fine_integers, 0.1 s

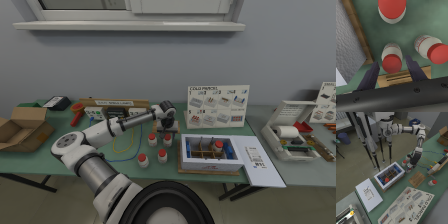R 631 -10 89, 0 0 -100, 8 100 0, 58. Base. Camera 252 -2 661, 72 -2 -70, -3 -100 0
63120,-955,8859,1179,31352,-38,5807,0,0,0

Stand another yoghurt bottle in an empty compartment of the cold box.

63136,-957,8862,1185,31381,-36,3307,-16,8,-1
